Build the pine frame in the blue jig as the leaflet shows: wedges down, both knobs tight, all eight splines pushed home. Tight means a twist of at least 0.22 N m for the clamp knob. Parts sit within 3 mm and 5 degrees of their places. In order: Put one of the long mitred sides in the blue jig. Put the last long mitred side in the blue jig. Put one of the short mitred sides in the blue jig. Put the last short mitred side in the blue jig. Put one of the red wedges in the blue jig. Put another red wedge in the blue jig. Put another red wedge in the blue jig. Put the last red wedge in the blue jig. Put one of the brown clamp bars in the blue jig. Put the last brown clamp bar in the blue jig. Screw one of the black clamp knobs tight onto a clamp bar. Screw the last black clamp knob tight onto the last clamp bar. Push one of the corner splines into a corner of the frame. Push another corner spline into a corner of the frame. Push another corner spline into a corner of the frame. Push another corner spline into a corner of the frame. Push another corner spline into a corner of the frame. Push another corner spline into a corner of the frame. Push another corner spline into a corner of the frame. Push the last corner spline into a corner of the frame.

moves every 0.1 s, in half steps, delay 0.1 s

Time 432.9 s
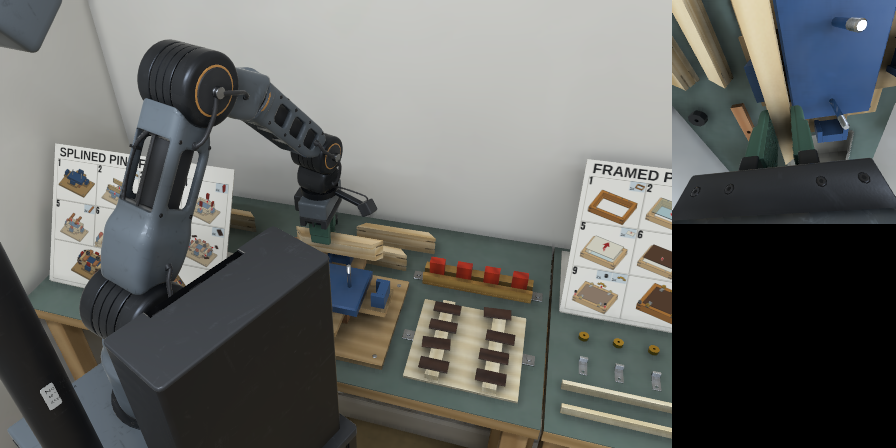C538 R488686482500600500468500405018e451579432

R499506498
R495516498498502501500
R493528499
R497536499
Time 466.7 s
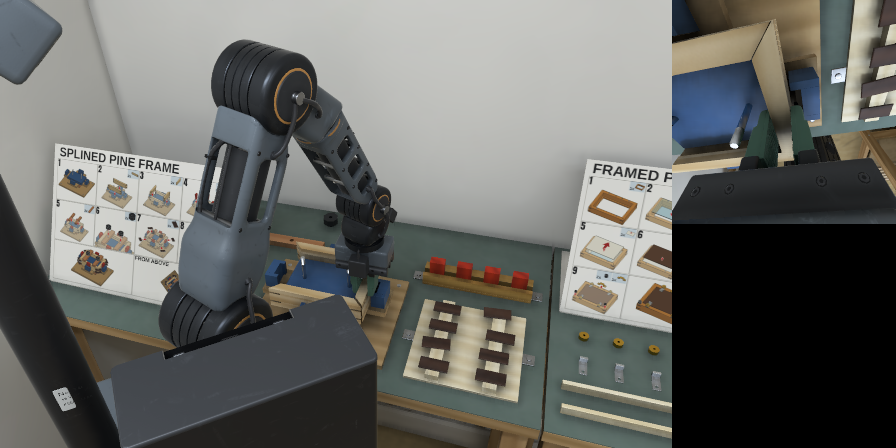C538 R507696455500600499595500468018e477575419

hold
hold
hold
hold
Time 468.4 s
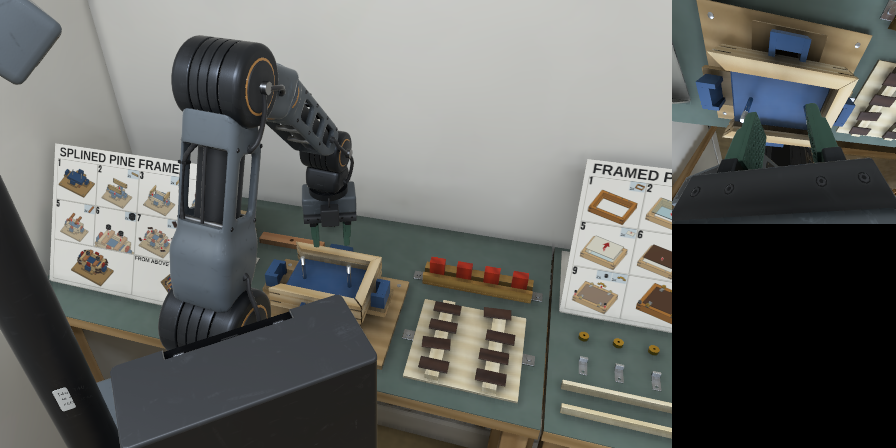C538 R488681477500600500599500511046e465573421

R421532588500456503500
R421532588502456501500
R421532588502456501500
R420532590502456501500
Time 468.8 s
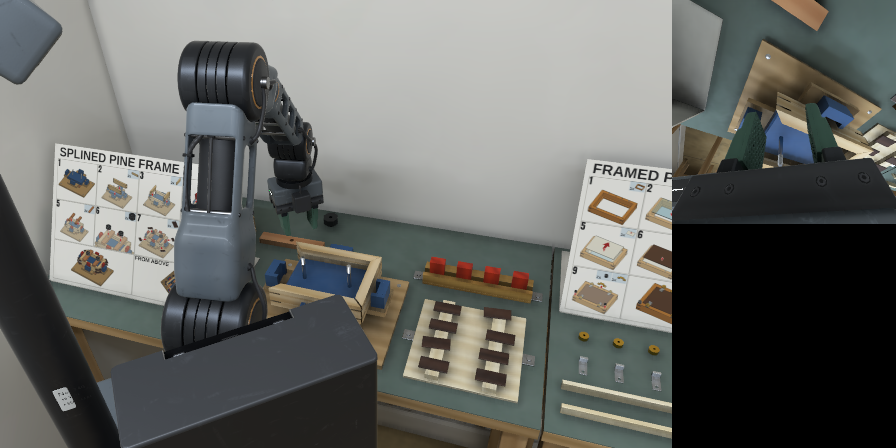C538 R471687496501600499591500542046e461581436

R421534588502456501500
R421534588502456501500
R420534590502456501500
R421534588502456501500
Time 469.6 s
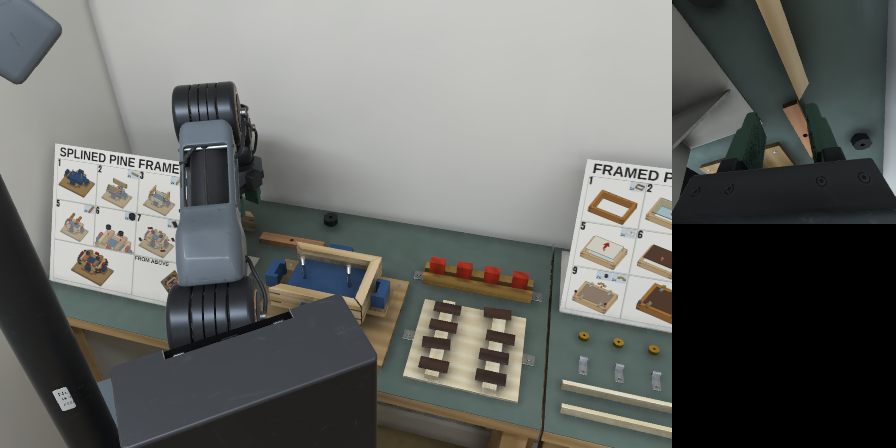C538 R439700532500600499547500588046e446609460

R471528535502476501500
R483522520500484500500
R494512508500492500500
hold
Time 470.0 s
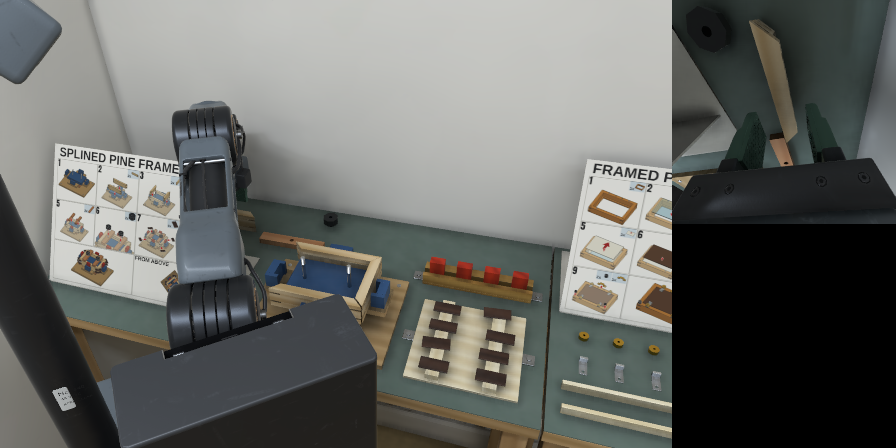C538 R434706538500600499533501594046e444618464

hold
hold
R500512500503500500485
R500524500
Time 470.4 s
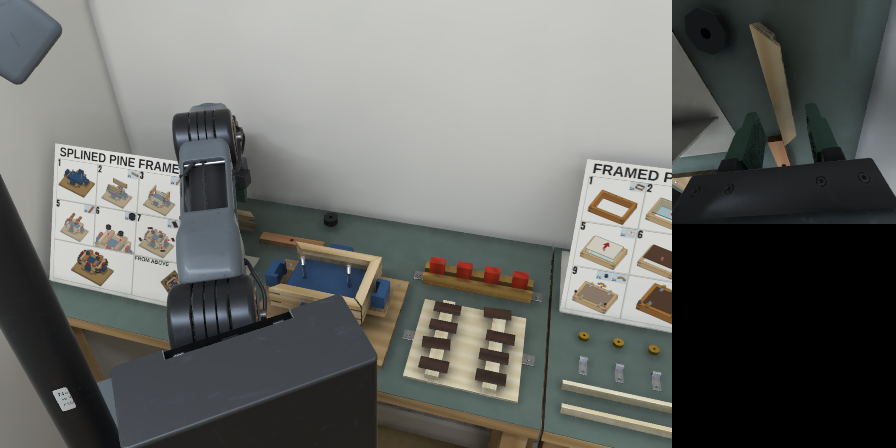C538 R434706539500600500533500594046e444618464

R500530500
R500526500
R500516500
R500506500500500500461
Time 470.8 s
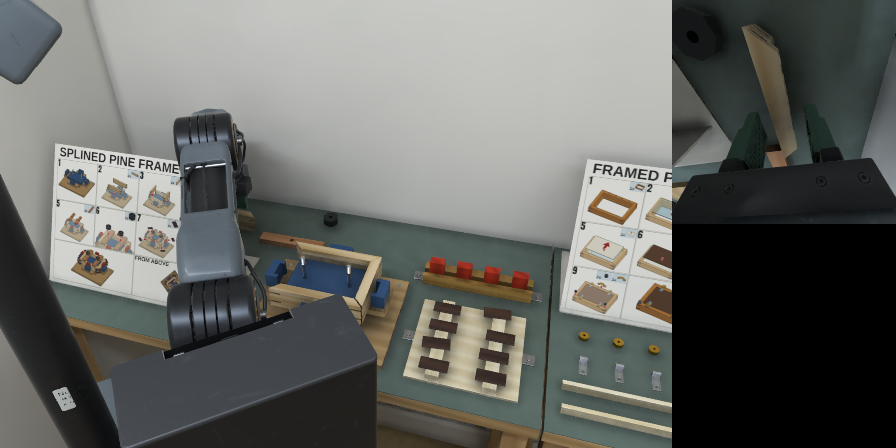C538 R434712538500600500533500594034e444621465

hold
hold
hold
R500496500
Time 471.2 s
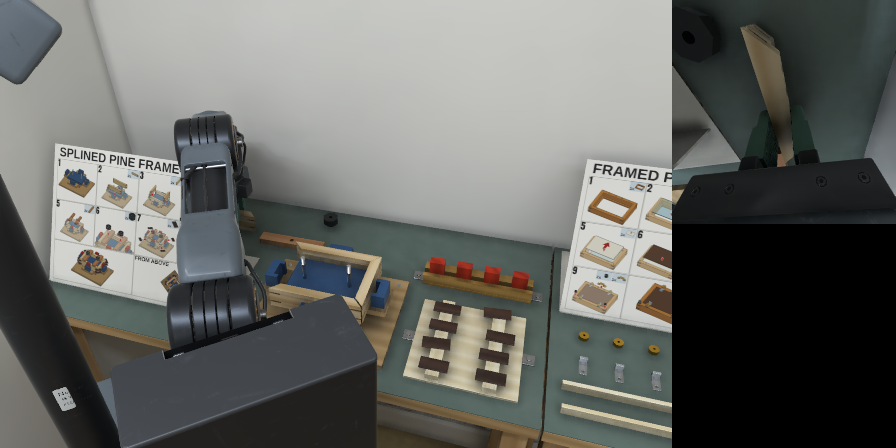C538 R434712539500600501533499594018e444621465

R500486500500502500500
R501468498500504500500
R506438492500510500500
R515414484500518500500
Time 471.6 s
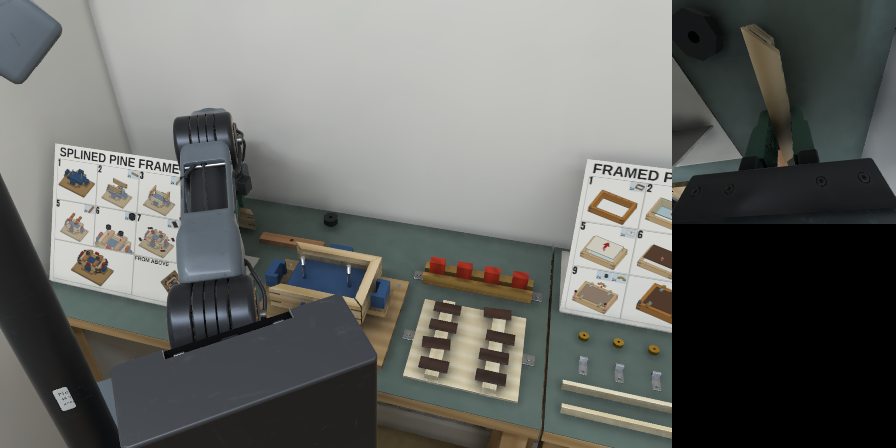C538 R434707538500600501535499594018e444616463

R534402465500530500500
R553406447499542502500
R569426429499552502500
R580446417498560499500
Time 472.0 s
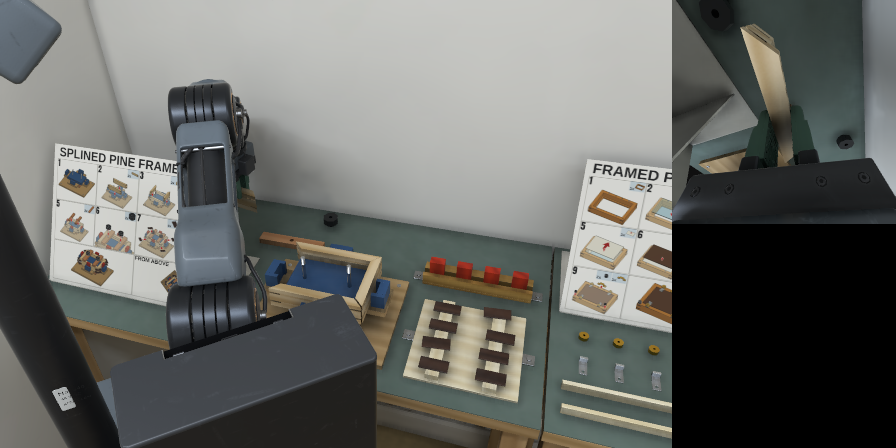C538 R442688530499600501557499582018e450596452

R581460406498564499500
R574466398497566500500
R563468390497566500500
R551468386497566500500
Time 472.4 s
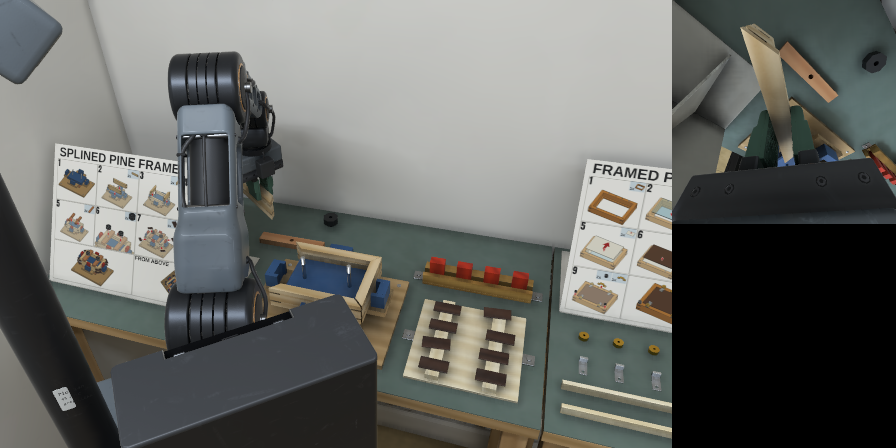C538 R458679509500600501588500547018e457581436

R539468382498566499500
R529472379498564499500
R522486384497562500500
R517504395499558502500
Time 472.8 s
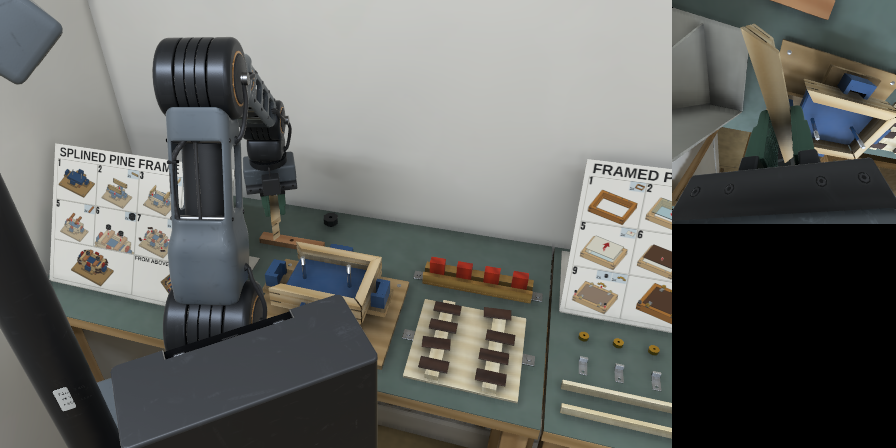C538 R466673484500600501600500502018e458570415

R512528421499546502500
R508546446498534499500
R505548474498522499500
R503538490500512500500
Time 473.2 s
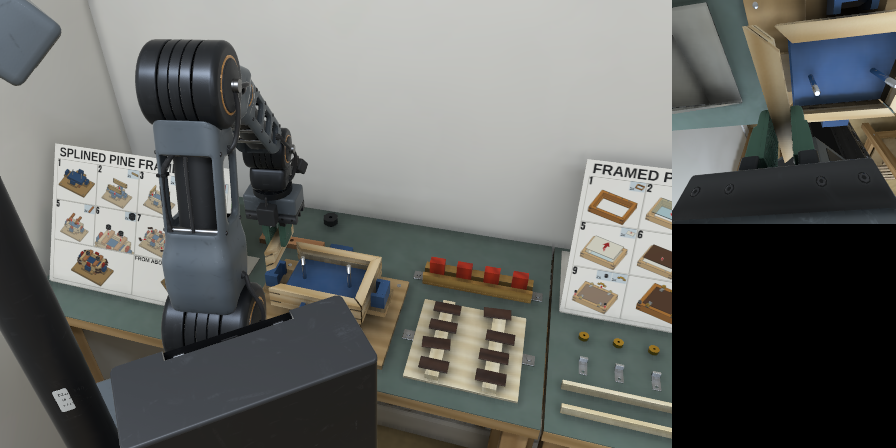C538 R468679469500600500596500471018e458569411

R500520497
R500506500500500500500
hold
hold
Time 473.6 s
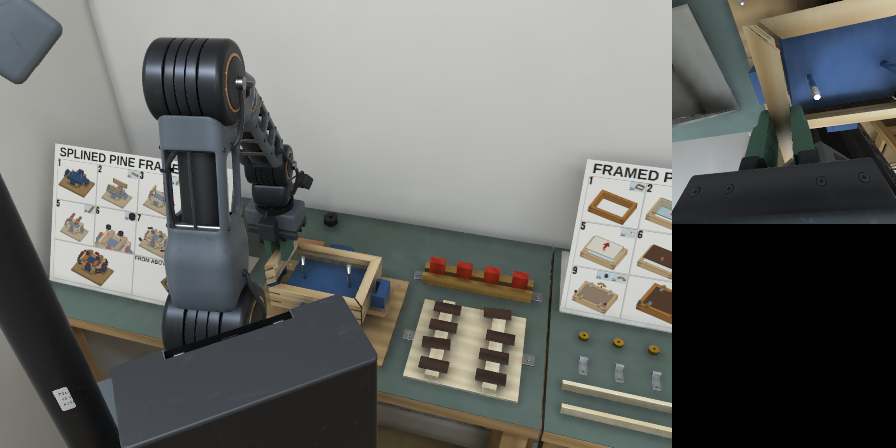C538 R468683468500600500595500468018e458570413

R502510501503500500500
R502520501
R502532501503500500500
R500540500
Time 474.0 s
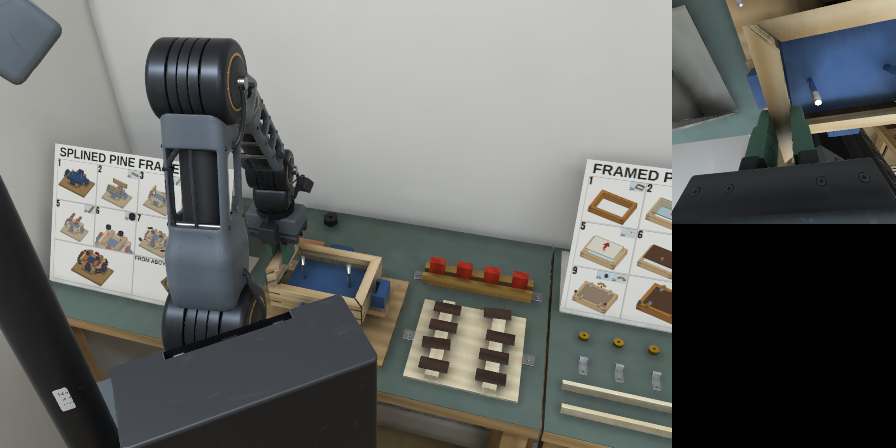C538 R468687469500600502595500468018e459571416

R501540498
R500536500
R500528500
R500522500500500500510
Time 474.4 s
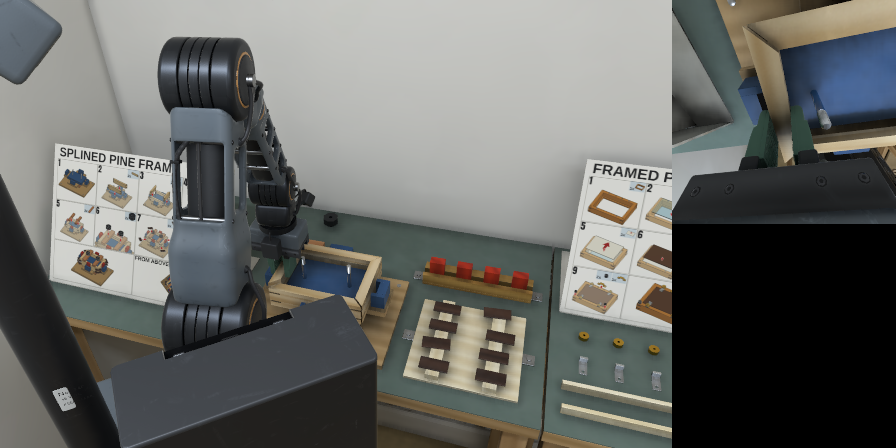C538 R468695468500600502595500468018e460573422

R500512500500500500509
hold
hold
hold
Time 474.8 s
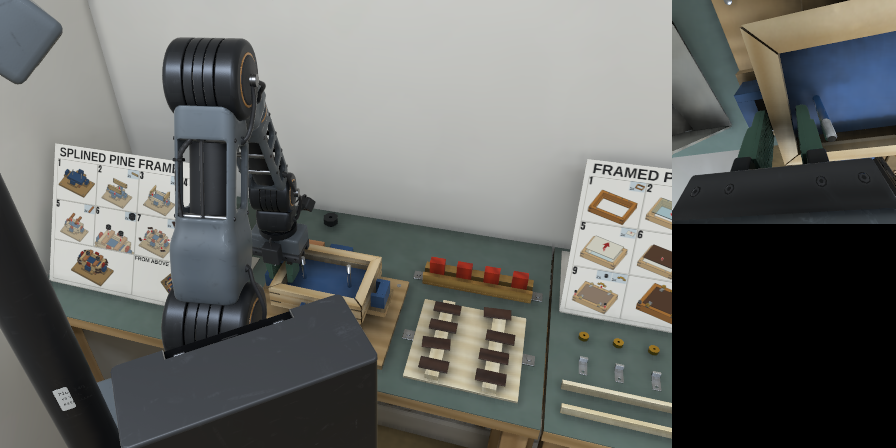C538 R468696468500600502595500468027e460574424

hold
hold
hold
R500484500
R500466500
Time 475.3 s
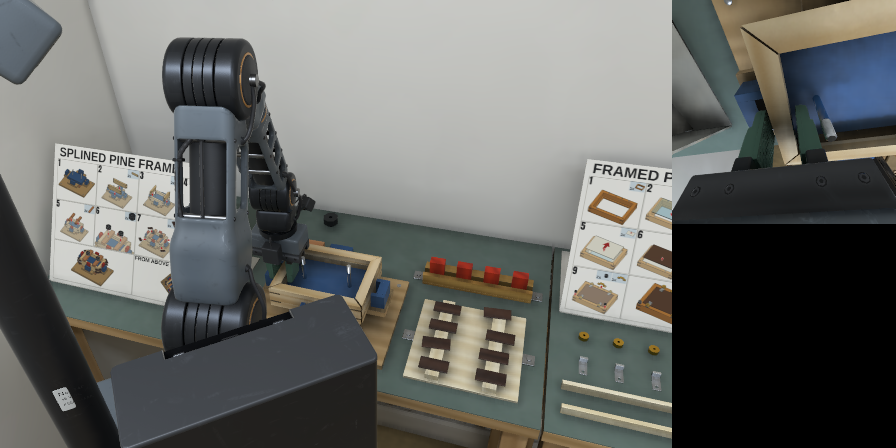C538 R468695468500600502595500468027e460573423

R500440500
R500424500
R500432500
R500454497
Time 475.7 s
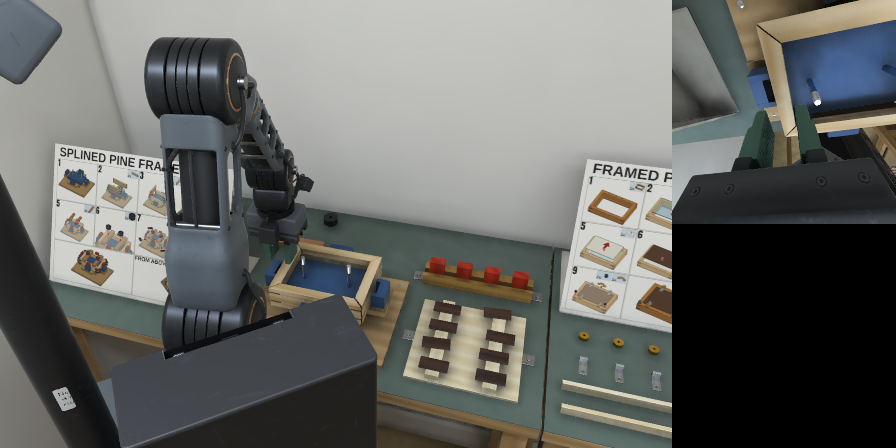C538 R468681468500600502595500468027e458569411

R500478500
hold
hold
hold
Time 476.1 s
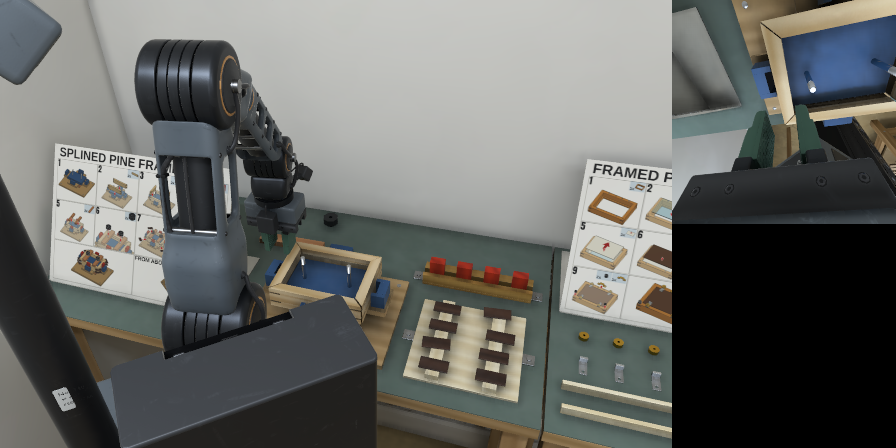C538 R468679468500600502595500468027e458569408

B500500501
B499500507
B496500519
B493500533
B491500546
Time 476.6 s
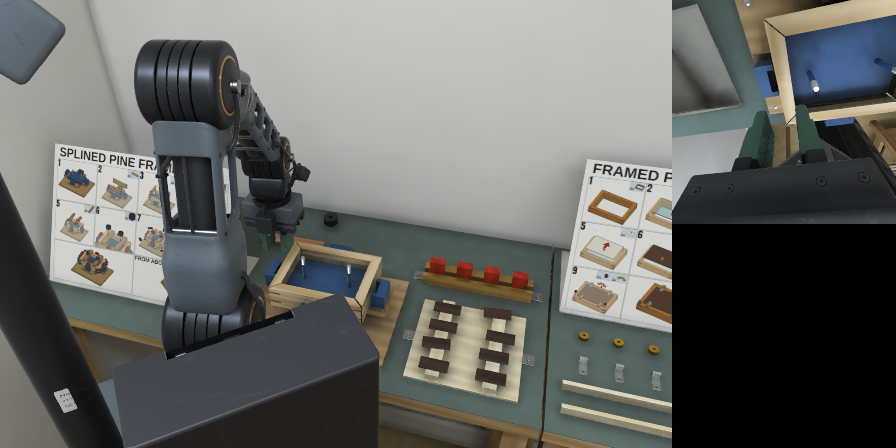C538 R466679468500600502596500471027e457569407

R498500499 B489499557
R497500500 B487499566
B486499572
B485499575
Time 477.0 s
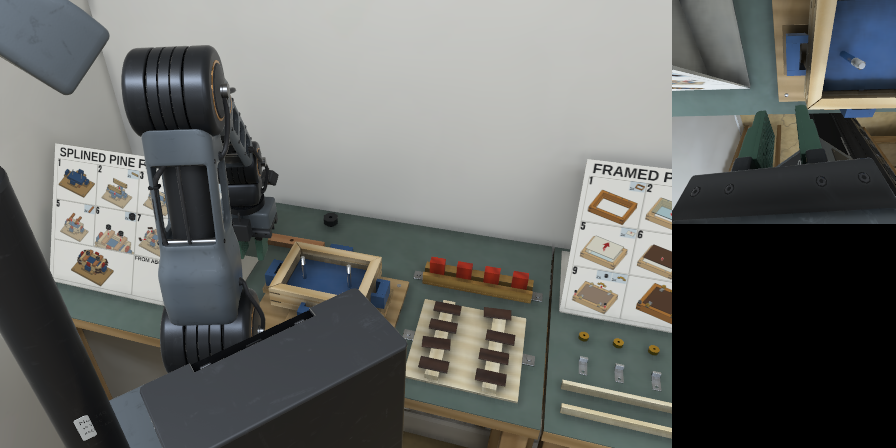C538 R452679463500600502599500488027e454569401

R500500500500498500500 B485499577
R500500500 B485499576
B486499572
B487499566
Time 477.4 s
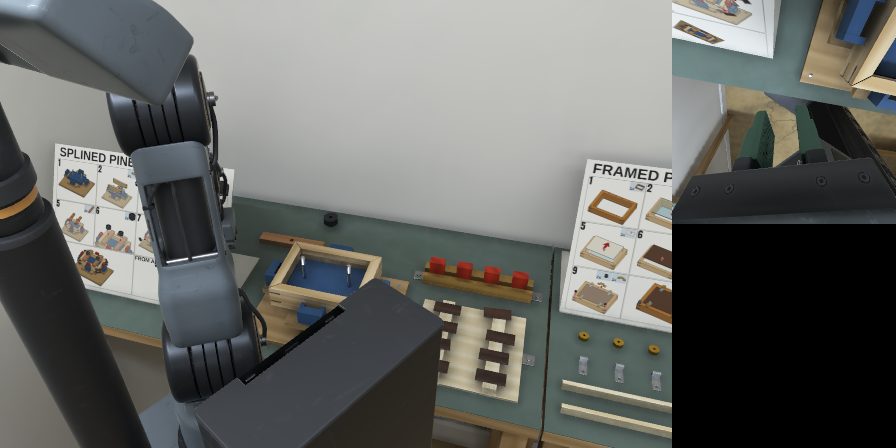C538 R436679453500600502599500512027e452569393

B489499557
B491499546
B493499534
R501500502 B496500521
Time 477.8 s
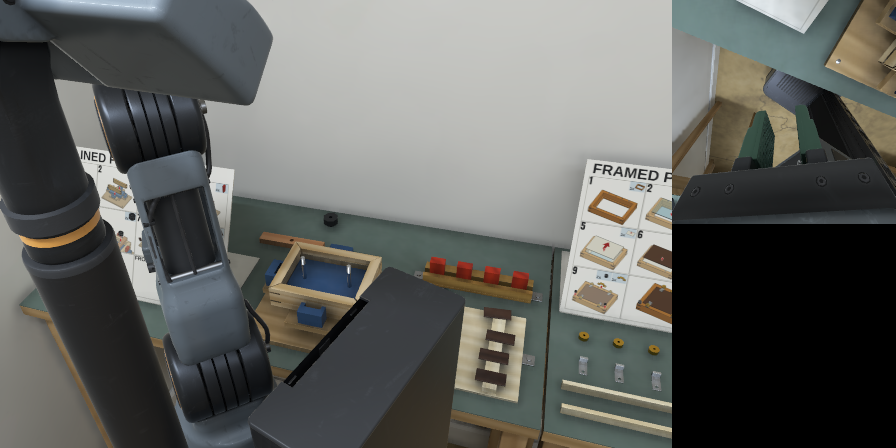C538 R426679444499600502596500527027e451569388

R503500501500502500500
hold
hold
hold
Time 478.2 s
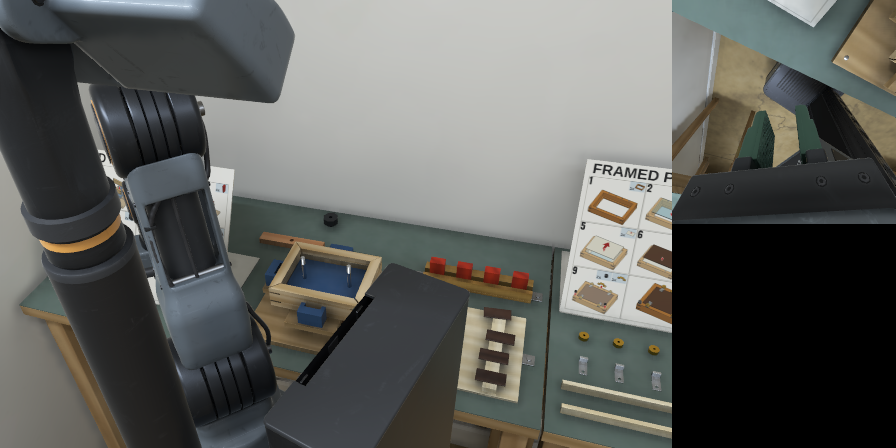C538 R425679443499600502596500529027e451569388

hold
R500498500500502500524
R504492501500510500500
R514486504500522500500
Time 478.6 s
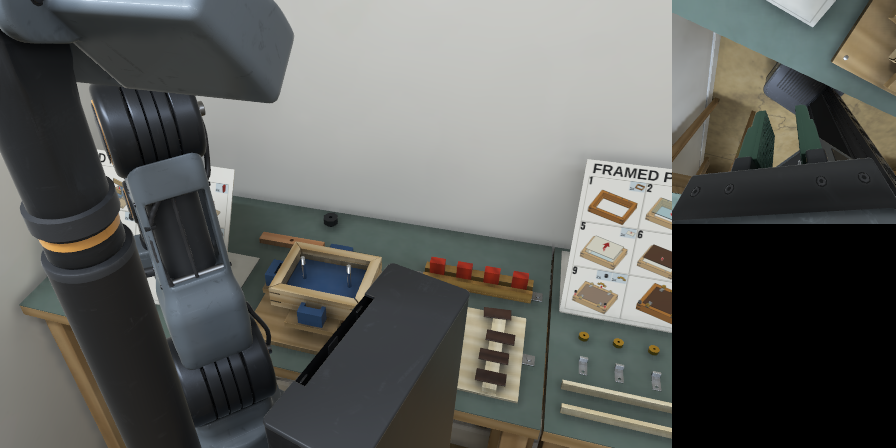C538 R425678443499600502596500528027e451568387

R537486509500542500500
R559488515500560500500
R580494521501572502500
R591500524501578502500
